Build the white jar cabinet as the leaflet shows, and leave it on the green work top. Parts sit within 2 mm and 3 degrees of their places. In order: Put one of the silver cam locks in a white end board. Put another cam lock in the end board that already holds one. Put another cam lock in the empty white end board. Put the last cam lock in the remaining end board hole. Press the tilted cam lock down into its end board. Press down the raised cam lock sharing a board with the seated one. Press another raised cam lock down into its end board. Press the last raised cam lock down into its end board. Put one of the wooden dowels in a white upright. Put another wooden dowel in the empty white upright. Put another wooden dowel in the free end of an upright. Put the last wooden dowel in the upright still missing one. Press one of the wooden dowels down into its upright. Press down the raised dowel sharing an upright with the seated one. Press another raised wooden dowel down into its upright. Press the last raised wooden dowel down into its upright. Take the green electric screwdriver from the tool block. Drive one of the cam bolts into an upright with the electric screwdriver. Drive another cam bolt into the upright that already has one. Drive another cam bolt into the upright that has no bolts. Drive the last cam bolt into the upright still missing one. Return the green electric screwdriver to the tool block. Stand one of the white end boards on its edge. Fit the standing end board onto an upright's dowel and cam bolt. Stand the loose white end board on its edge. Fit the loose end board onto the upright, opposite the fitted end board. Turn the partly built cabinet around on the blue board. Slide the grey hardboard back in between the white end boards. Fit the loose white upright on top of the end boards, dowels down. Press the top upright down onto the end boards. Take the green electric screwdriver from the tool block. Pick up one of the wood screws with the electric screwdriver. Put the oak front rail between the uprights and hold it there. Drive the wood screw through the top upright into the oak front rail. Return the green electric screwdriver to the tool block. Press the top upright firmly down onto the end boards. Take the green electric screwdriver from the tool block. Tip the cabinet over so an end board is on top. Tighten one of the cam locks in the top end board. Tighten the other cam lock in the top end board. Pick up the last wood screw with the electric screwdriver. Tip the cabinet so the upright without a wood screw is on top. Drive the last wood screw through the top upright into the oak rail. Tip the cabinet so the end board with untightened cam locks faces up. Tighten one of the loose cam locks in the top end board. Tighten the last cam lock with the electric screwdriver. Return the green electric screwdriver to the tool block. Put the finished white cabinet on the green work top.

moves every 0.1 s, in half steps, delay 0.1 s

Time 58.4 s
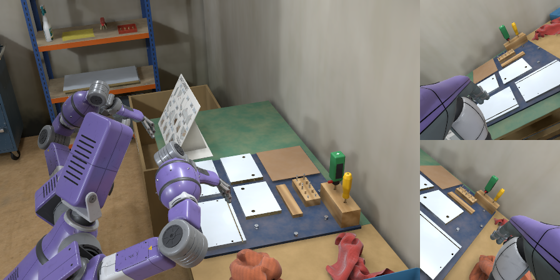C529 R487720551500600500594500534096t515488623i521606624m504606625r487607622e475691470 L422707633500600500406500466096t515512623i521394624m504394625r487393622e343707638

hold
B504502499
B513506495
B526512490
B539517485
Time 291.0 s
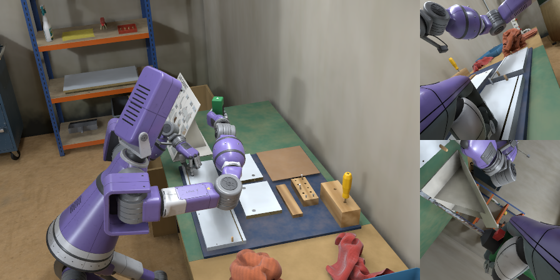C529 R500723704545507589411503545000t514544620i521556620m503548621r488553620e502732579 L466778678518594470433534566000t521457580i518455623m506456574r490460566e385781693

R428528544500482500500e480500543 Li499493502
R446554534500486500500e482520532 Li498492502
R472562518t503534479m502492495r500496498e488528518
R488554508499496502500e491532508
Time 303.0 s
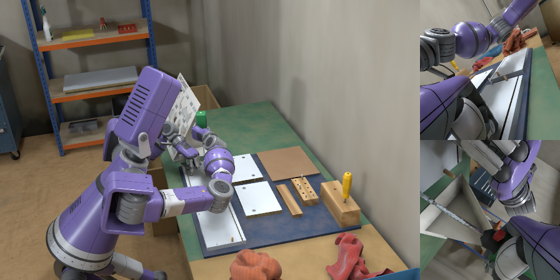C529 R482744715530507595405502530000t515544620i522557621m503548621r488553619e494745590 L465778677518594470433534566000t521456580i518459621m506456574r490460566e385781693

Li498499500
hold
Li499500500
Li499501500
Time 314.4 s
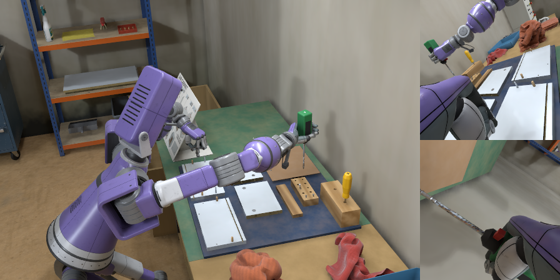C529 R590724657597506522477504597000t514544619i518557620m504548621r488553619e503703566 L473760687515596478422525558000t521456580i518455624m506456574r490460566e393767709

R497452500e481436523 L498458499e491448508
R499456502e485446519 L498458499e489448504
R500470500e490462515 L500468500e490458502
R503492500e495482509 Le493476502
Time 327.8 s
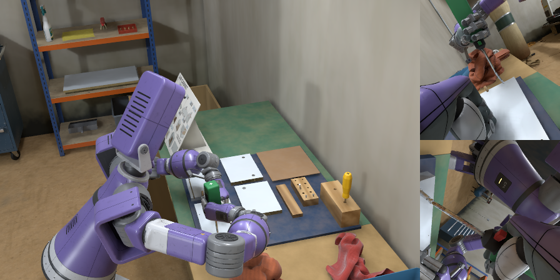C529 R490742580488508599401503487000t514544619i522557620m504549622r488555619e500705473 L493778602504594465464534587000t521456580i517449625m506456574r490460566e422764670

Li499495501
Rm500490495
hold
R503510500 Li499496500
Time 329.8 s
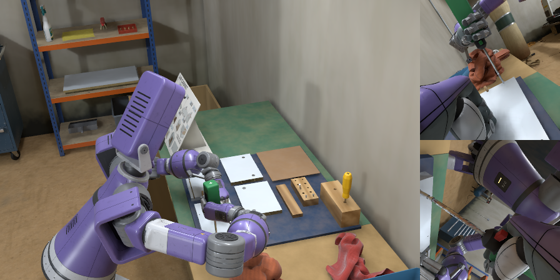C529 R490742580488508599401502488000t515544620i522557620m505549622r489554619e500705473 L493778602504594465464534587000t521456580i517449625m506456574r490460566e422764670

hold
Rt504534479i498488496
hold
R503512500
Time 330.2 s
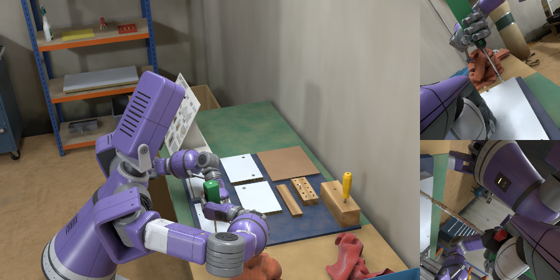C529 R489742581488508599401502487000t515544619i521557620m505549622r489554619e500705473 L493778602504594465464534587000t521456580i517449625m506456574r490460566e422764670

Ri499486495
hold
hold
R503510500
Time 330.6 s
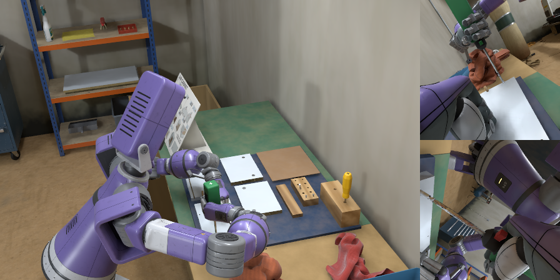C529 R490742581487508599401502487000t515544619i521557620m505549622r488554619e500705474 L493778602504594465464534587000t521456580i517449625m506456574r490460566e422764670

hold
hold
hold
hold
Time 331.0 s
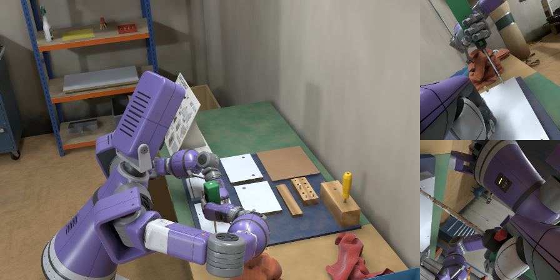C529 R490743581487508599401502487000t515544619i520557620m505549622r488554619e500705474 L493778602504594465464534587000t521456580i517449625m506456574r490460566e422764670

hold
hold
hold
R503510500
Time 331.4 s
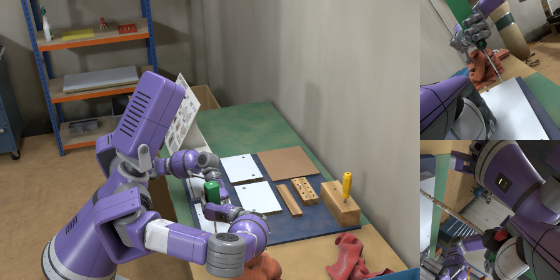C529 R490743581487507599401502487000t515544619i520557620m505549622r488554619e500705474 L493778602504594465464534587000t521456580i517449625m506456574r490460566e422764670

R503512500
hold
R503514500
hold
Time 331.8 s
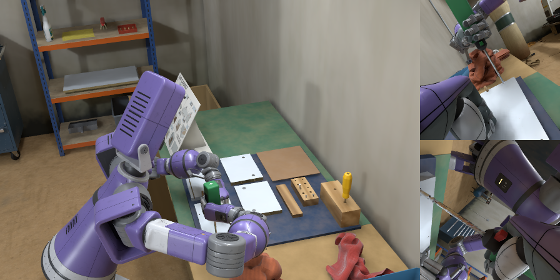C529 R489743581487508599401502487000t515544619i520557620m505549622r488554619e500705474 L493778602504594465464534587000t521456580i517449625m506456574r490460566e422764670

Li499497500
Rt507535477i500485495m500492496r500498500
hold
R504514498
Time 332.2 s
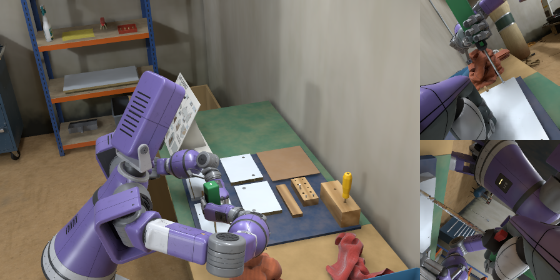C529 R489743581487508599401502487000t515544619i521557620m504549622r488555620e501705474 L493778602504594465464534587000t521456580i517449625m506456574r490460566e422764670

hold
hold
hold
R504514498
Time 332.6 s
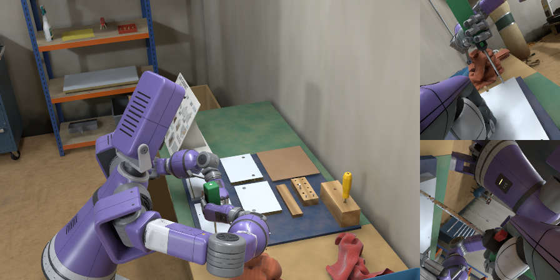C529 R489743581487508599401502487000t515544619i522557621m504549622r488555620e501706474 L493778602504594465464534587000t521456580i517449625m506456574r490460566e422764670

hold
R504514498
hold
hold
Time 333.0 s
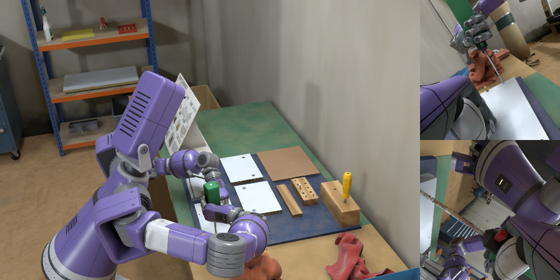C529 R489744581487508599401502486000t515544619i522557621m504549622r488555620e501706474 L493778602504594465464534587000t521456580i517449625m506456574r490460566e422764670

R506514499 Li500497500
hold
R504514498
R504516498
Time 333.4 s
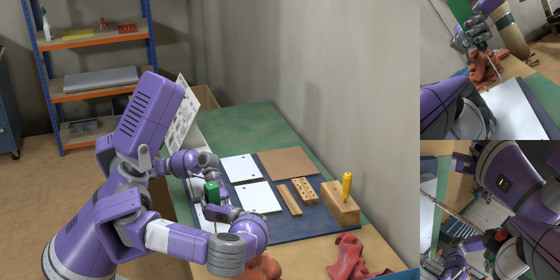C529 R489744581487508599401502486000t515544619i522557621m504549621r488555620e501706474 L493778602504594465464534587000t521456580i517449625m506456574r490460566e422764670

hold
hold
Li499497500
R504516498
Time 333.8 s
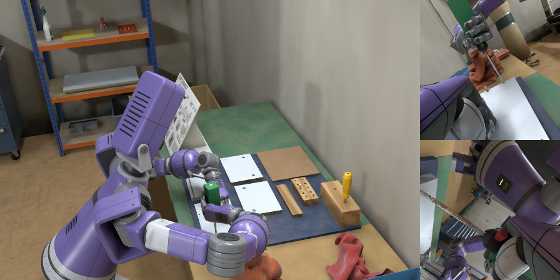C529 R489744581486508599401502486000t515544619i522557621m504549622r488555620e501706474 L493778602504594465464534587000t521456580i517449625m506456574r490460566e422764670

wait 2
R505516497
hold
R505518497
hold
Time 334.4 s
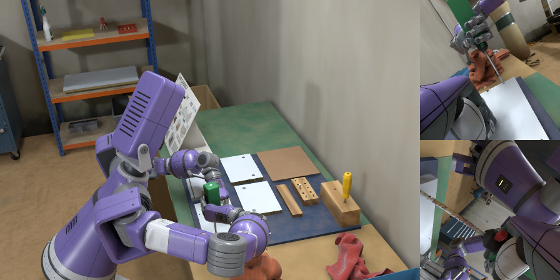C529 R489744581486508599401502486000t515544619i522557621m504549622r488555620e501706474 L493778602504594465464534587000t521456580i517449625m506456574r490460566e422764670

hold
R507520498
hold
hold
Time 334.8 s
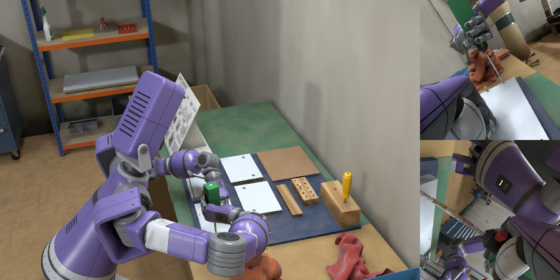C529 R489744581486509599401502485000t514544619i522557621m504549622r488555620e501706475 L493778602504594465464534587000t521456580i517449625m506456574r490460566e422764670

hold
hold
R505506497e497508495
R505492497e493500489
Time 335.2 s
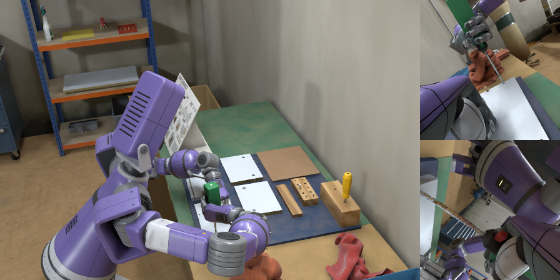C529 R489744581486509599401502485000t514544619i522557621m504549622r488555620e501706475 L493778602504594465464534587000t521456580i517449625m506456574r490460566e422764670

R505478497e492500488 Li500498500
R504460498e489492485 L500510500
R506436502503504500500e488474490 L500494500
R511420509502506501500e486462491 L500472500i499497500
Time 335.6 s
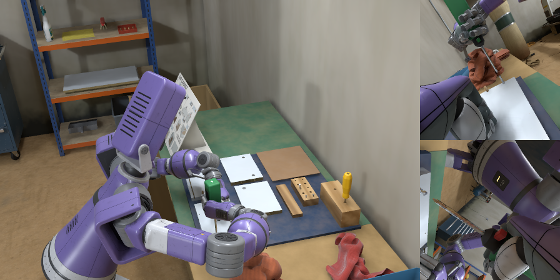C529 R490738580488506599401502488000t516544619i522557621m504548621r488555620e500704473 L493778602504594465464534587000t521456580i517450625m506456574r490460566e422764670

R527418520502512501500e492462501 L500446503
R546426533500518500500 L501428508502498501500i500499500
R568452546500524500500 L502408517502494501500i500501500
R582482558500530500500 L502398525503490503500
